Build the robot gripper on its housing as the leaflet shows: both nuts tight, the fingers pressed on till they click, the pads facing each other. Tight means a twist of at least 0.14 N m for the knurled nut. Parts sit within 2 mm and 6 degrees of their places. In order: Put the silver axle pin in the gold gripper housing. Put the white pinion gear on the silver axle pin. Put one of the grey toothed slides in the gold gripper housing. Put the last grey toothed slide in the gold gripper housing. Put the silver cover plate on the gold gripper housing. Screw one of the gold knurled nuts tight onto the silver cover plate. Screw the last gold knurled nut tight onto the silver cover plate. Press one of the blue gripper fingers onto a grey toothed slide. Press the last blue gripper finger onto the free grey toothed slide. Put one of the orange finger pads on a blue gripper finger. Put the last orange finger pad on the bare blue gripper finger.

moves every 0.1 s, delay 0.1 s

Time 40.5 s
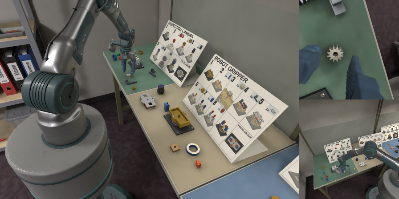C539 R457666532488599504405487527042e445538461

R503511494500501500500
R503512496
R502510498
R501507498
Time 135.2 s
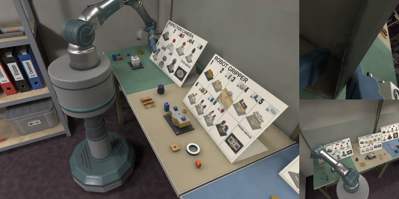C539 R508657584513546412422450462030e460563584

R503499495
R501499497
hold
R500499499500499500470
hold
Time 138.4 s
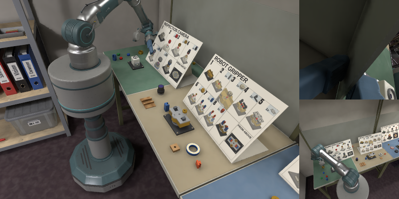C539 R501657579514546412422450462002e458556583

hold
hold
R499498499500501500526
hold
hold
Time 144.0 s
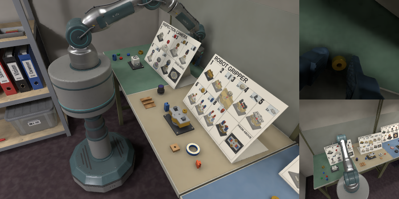C539 R573670571502595530438477575032e497553529

hold
R499500500
hold
R499500500500500500484
hold
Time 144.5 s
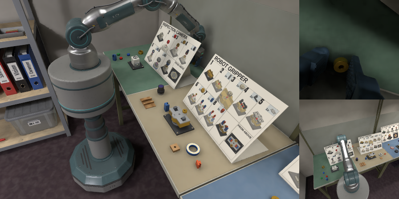C539 R573671571502595530438477575032e497555529

hold
hold
hold
hold
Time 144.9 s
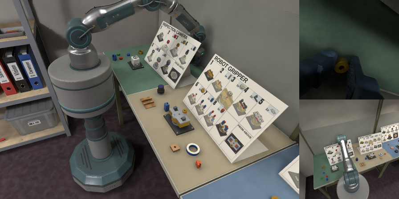C539 R573672571502595530438477575020e497555529

R498496500
R497491499
R495487499
R493486498
R495489498
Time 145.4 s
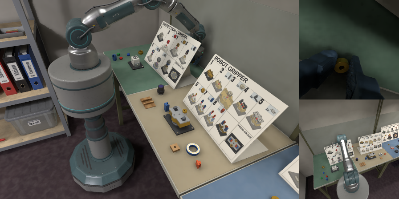C539 R573669570502595530438477575020e496552529

R497494499
hold
hold
hold
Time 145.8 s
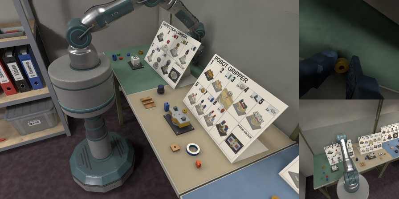C539 R572667570502595530438477575020e495550528

R496492498499498499500
R494485496498495499500
R493478494497493499500
R492475493496491499500
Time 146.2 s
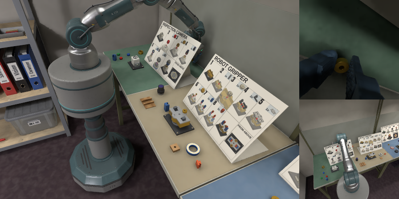C539 R571664569502596529436479574020e494547528

R494469492496490498500
R494466490495488498500
R495466489495488498500
R496468490496489498500
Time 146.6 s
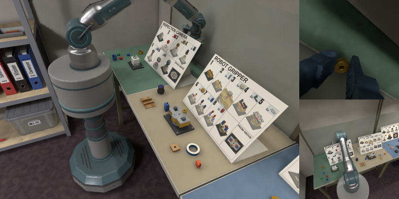C539 R568652566501597524425485564020e490539527

R498471491496490498500
R499472490496491498500
R499471489496490498500
R500468487496489498500
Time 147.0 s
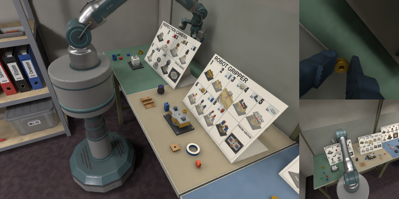C539 R568640562501598518416491553020e486532526

R501464484496489497500
R501460481496488496500
R500457476495487496500
R500455472495487496500
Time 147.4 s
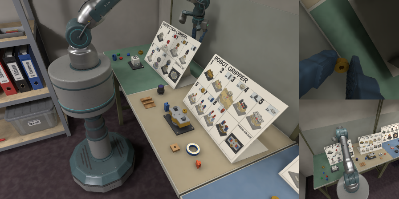C539 R568626555502599514408497538020e482525523

R501455467495487496500
R500457462495487496500
R498462458495488497500
R495468455495488498500
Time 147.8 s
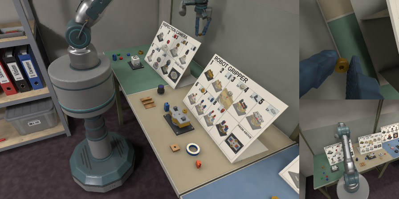C539 R569606539507599507402506517020e474515515

R492476451495488499500
R490482448495489501500
R487490445495490503500
R485497443496490504500
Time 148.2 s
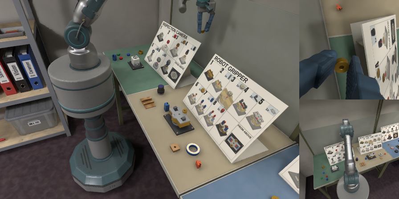C539 R566597518507600503400507500020e469510507

R482505443496490505500
R480510444497491506500
R478515447498492506500
R478519448498492506500
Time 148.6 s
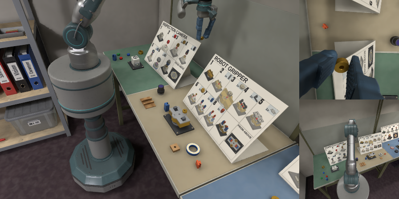C539 R560599497500600499401500487020e468509500

R477521449498493507500
R477523450499493507500
R477526452500493507500
R477527452501493506500
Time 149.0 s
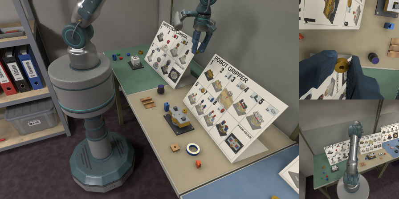C539 R551608476491600498403491476020e468510491

R476528453501493506500
R476528453501493506500
R477529455502493506500
R477530455502493506500
